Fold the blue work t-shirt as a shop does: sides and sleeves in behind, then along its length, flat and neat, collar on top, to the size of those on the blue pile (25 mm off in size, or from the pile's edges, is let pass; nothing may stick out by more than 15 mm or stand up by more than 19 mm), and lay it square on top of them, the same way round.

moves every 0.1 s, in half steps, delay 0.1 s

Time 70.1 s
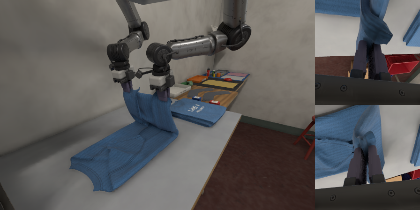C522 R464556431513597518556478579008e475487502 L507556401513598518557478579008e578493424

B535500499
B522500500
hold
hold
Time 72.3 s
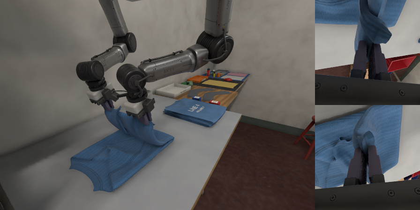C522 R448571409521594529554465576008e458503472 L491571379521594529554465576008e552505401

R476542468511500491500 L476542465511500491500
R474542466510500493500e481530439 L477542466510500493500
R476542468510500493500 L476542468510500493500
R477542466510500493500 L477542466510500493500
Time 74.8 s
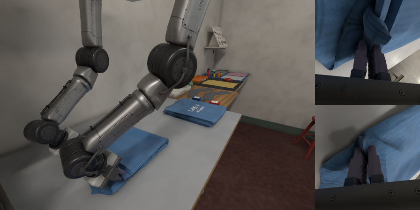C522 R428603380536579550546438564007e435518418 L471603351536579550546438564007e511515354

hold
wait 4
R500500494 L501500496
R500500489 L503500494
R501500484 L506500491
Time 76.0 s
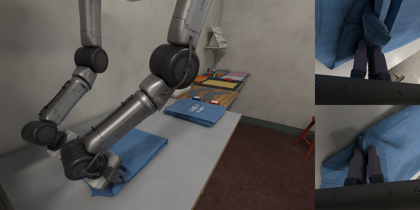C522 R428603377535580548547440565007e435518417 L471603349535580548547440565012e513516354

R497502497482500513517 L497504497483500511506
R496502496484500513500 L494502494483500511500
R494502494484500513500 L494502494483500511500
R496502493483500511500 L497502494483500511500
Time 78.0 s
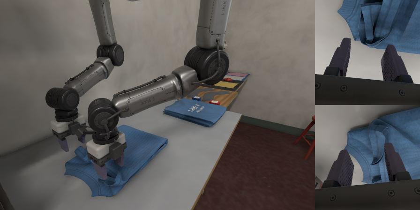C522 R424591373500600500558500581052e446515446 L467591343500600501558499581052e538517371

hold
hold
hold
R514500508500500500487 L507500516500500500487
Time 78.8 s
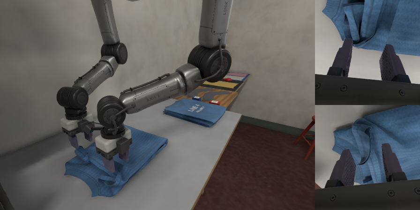C522 R430592378499600500558501581041e450514450 L471592350500600500558500581042e542516376

R528512520496500501476 L514512534496500501500
R524518518497500503500 L511516528496500501500
R521520515497500503500 L510520524497500503500e511498506
R516524510496500501500 L509524517496500504500
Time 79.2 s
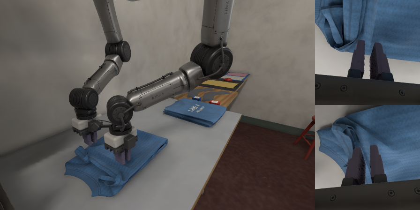C522 R436595382498600498558503581012e453512454 L473595357498600497558503581013e545514381

R511526508494500503500 L507528513
R507528504 L503528508497500503500
R504528501497500503500 L501526504496500501500
R501526499e507502490 L501526501
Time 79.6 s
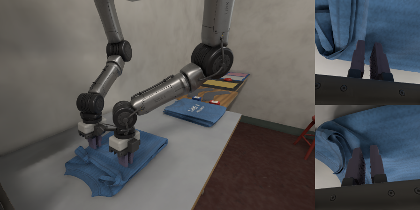C522 R438601384496600495558506581012e455512455 L475601360496600495558506581013e545514381

R501524501499500501500 L499524501499500501500
R501520501 L500522500
R500516500499500501515 L500518500499500501515
R497510497 L497510497497500503500
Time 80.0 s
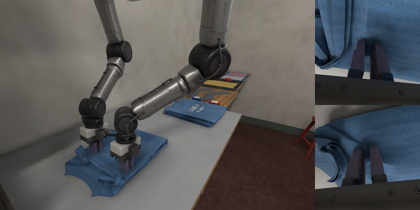C522 R439606384495600494558508581012e455512452 L475606360496600493558508581013e543515380

R494502492496500501525 L496502493497500503525
R493500490500500500500 L494500489500500500500
R491500492504500499527 L491500489503500497535
R491500489503500497500 L491500489504500496500
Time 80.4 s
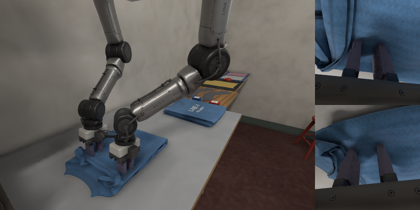C522 R438606382495600493558509581034e455513451 L473606358495600493558509581027e542515379

R494502492503500497519 L494500492503500497527
R494502494 L496500493504500499500
R494500492503500497512 L494502492504500499519
R493500490 L493502490
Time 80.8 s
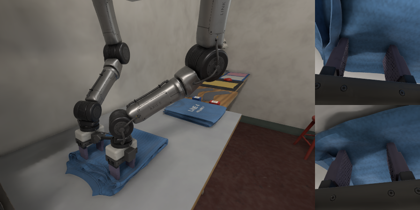C522 R436606380497600495558506581062e453514448 L472606356497600496558505581062e540516377

R493502490501500499512 L494500492501500499512
R494502492 L494500492
R493500490503500500512 L493502490500500500512
R493500490 L493502490500500500500
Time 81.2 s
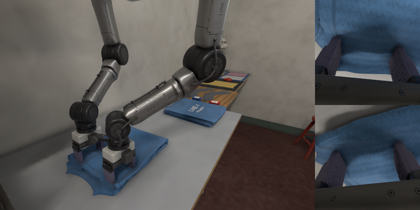C522 R435606378498600497558504581083e451515446 L470606354498600497558504581083e538516376

R493502490500500500507 L493500490501500499507
R494502492 L494500492
R494500492 L494500492e496502487
R496500493 L496500493e500502489
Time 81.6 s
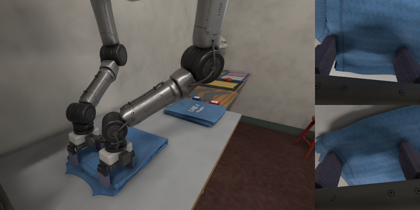C522 R433606376498600497558503581094e450515444 L469606352498600498558503581094e536516374

R497500497500500500500
hold
hold
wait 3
R500502500
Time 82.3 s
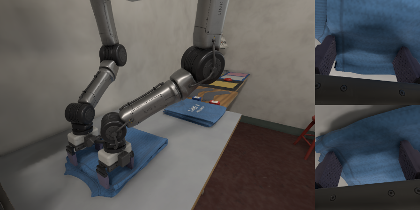C522 R433606376498600497558503581094e450516443 L469606352498600498558503581094e536517373

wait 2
R500488500 L500488500
R500474500500498500490 L500476500500500500490
R499474501 L500474500
R497480500501500499477 L501478499501500499490
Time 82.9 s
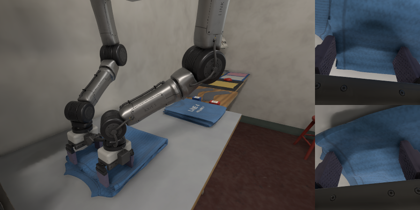C522 R433604376498600497558503581094e450515445 L469604352498600498558503581094e537517374

R494480497503500497500 L500480494503500497500
R490478496504500499471 L501480490503500497470
R483480494 L500480486
R482484493501500499481 L503482483501500499475
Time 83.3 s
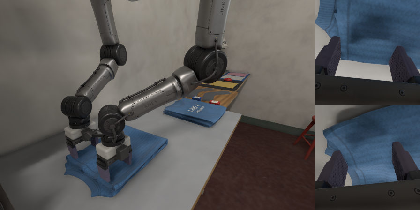C522 R431599375499600499558501582069e449515446 L469599351500600499558501581075e538516374

R480486492 L501486482
R480490492 L501490482
R487496493 L501496490
R496498499
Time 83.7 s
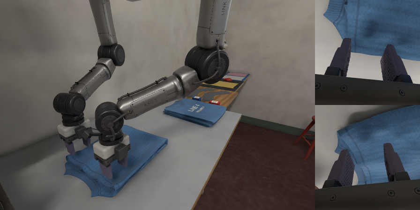C522 R427596374500600500558500582050e447515445 L469595347500600500558500581050e539517373

hold
L500500500
R500504500 L499502499
R500516500 L500516497
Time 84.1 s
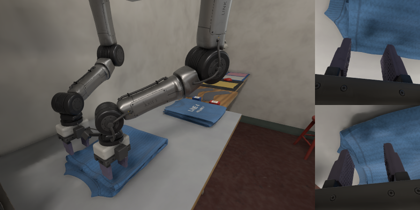C522 R427595373500600500558500582050e446515445 L469595346500600500558500581050e539517373

R500528500500498500500e503504486 L500528497500498500500
R500530500 L500530497
R499528499500498500500 L500528497500498500500
R497524500 L499526499500498500500
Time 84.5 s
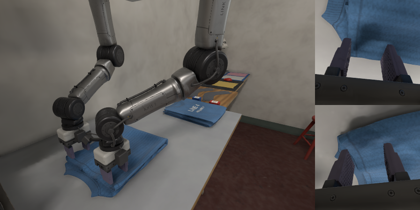C522 R427600373500600500557500582050e447516443 L469600346500600500557500582050e537517372

R499522499500498500500 L500522500500498500497
R501520501 L501518499500498500500
R500516500500498500497 L500516497500498500500
R500512500 L499512499
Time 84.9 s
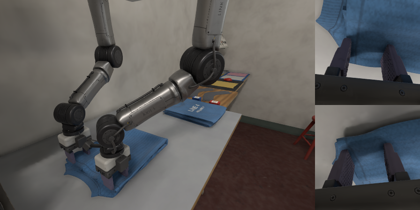C522 R426605373500600500556500583050e445517441 L469605346501600500556500583049e535517370

R499510499 L500510500e499502490
R500508500 L500508500
R500506500
R500506503 L500506500
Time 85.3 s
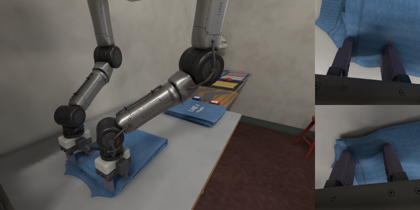C522 R426607373500600500556500583047e445517439 L469607345501600500556500583047e534517369

R500506503500500500494 L501506501501498501493
hold
R503504506500500500493 L504506504500500500490
R504504507 L504506507
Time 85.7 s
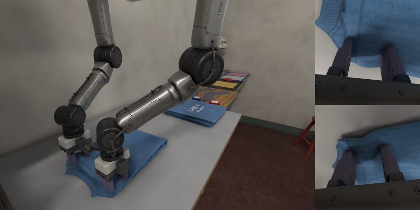C522 R426607373500600500556500583041e445517439 L469607345500600500555500583047e534517369

R506506508500500500494 L506506508500500500490
R506506511 L507506510501500501490
R506506511500500500493 L507506510501500501490
R506506511 L509506508
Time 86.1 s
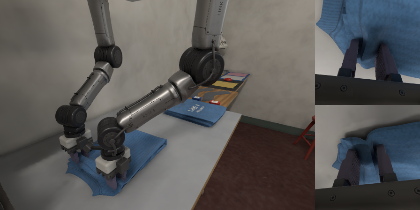C522 R427607374500600500556501583029e445517441 L469607346500600500555500583028e535517370

R506504511501500499493 L509506508501500499492
R507506513 L509506511
R506506511501500499493 L507506510500500500494
R507506513 L509506511
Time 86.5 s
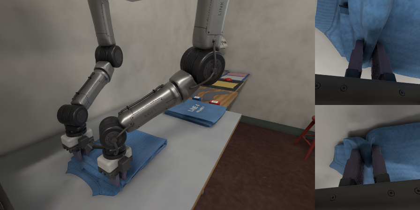C522 R428607375500600500556500583017e446516442 L470607347500600500555500583017e535517371

R507506513500500500496 L510506510501500499495
L509506508
R506506508
R504506507503500500500 L506506506
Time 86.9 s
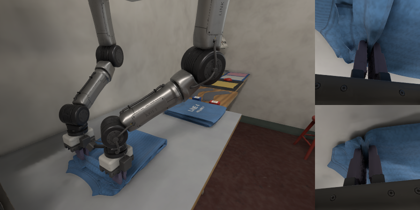C522 R428607376500600499555501583008e446516443 L471607348500600500555500583007e536517371

hold
hold
hold
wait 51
R500498503501500499510 L503498503500500500511
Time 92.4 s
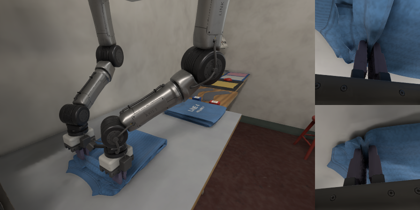C522 R428607376500600500555501583008e446516443 L471607348500600500555500583007e536517372

R497490497501500499526 L500490497500500500527
R494486494 L497486494
R491484489500500500540 L493484487501500499540
R490488487506500497539 L491488486506500497531
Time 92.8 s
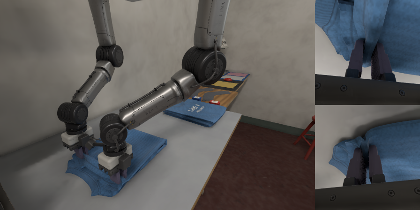C522 R428605376500600500555500583014e446516443 L470605348500600500555500583021e537517372

R490494484510500493540 L489492486510500493535
R490496479511500491535 L487496484511500491500
R490496482511500494500 L489498486513500493500
R496498490507500496500 L494498492
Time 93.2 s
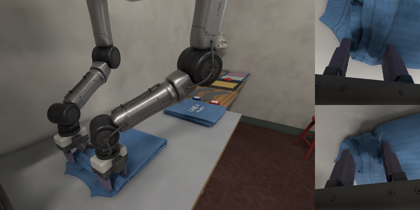C522 R425603372505600507555492583050e443517438 L468603344505600507555491583057e533517369

L499500499
R500510503 L501510504
R500518500 L501518501
R500518497 L500518497
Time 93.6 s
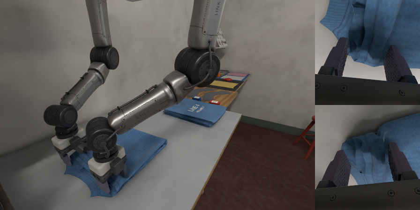C522 R425605371506599509555489583062e442518435 L468604344506599510555489583061e530518367

R500516500 L500516497
R500514503 L500514500
R500510500 L500510500
R500506500 L500506500
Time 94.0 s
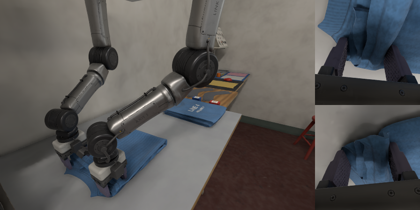C522 R425608371506599509555489583062e442518434 L468608344506599509555489583061e529518366

R500506500 L500506500
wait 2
L501504501
R500504503503500500493 L501504501501500499493
R501504504 L503504503
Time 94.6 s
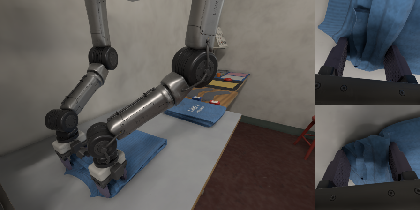C522 R425608371506599508555490583062e441518433 L467608344506599509555489583061e528518365

R504506507501500499490 L504504507501500499490
R506506508503500497500 L507504510
R506504511504500499490 L507504510503500497490
R506506511504500499490 L509504508504500496500
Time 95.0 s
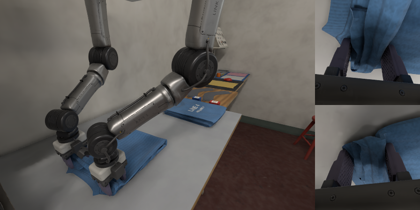C522 R426608371507599509555488583053e441518433 L468608344506599510555488583051e528518366

R506506511504500499490 L506504508503500497490
R506504511506500497500 L506504508503502497500
R507504510506500497493 L509504508504502496495e500500492
R507506510506500497500 L509504508506500497500
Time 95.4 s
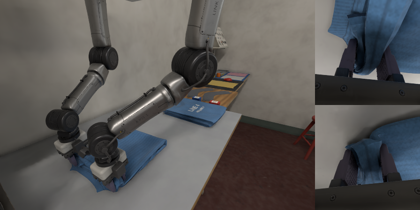C522 R427608373508599512555486582036e442518434 L469608346508599513555485582034e528517366

R507506510507500496493 L509504508506500497492
R507506513507500496500 L509504508506500494500
R506506511507500496493 L507504507506500494493
R506506511 L509506508504500496500
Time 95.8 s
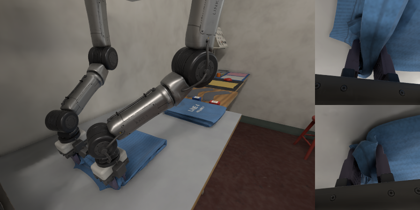C522 R428608374511598516554481582024e441518433 L469608347511598516554480582023e528517365

R506506511504500499490 L510506510503500497492
R506508514504500499491 L509508511
R507508513501500499493 L510508510501500499493
R506508511500500500494 L510508507
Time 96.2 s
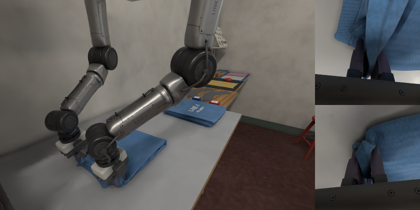C522 R428608375512597518554478581013e441518433 L470608348512597519554478581014e527517365

hold
L508510503499500499500
R501510507503500500495 L508510503499500499494
R501510507501500501495
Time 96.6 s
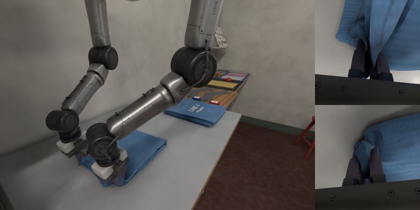C522 R429608376513598518554478581010e442518433 L470608348512597519554477581012e528517365

R501508507500500500495 L508510503
hold
hold
hold
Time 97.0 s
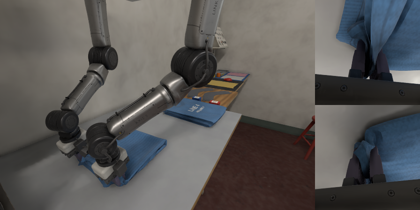C522 R429608376513597518554478581010e442518433 L470607349512597519554477581011e528517366

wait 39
R501498507500500503500e511500506 L508500503497500500500
R501488507497500503500 L508488503496500501500
R503478506497500503500 L508478503496500501500
R500470503496500504500 L503470500496500501500
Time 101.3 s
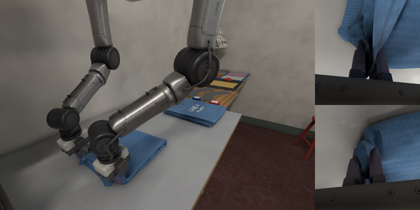C522 R429606376512598517554479582010e443518435 L471605349511598518555479581010e530518367

R500464500496500504500 L501464499493500501500
R501460501494500503500 L501462499493498504500
R500458500493500504500 L501460499494498503500
R500458500494500506500 L500458497494500503500
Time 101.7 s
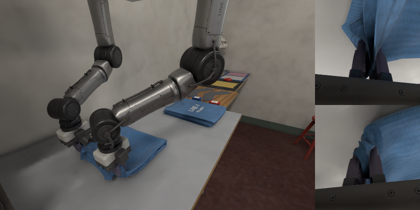C522 R429597376509599513554484582010e445517440 L471597349508599514554484582010e535517371

R500458497496500504500 L500458497494500503500e523498508
R500460497494500503500 L501460499493500504500
R499464499494500503500 L501464499494500503500
R499466501494500503500 L500466500494500503500
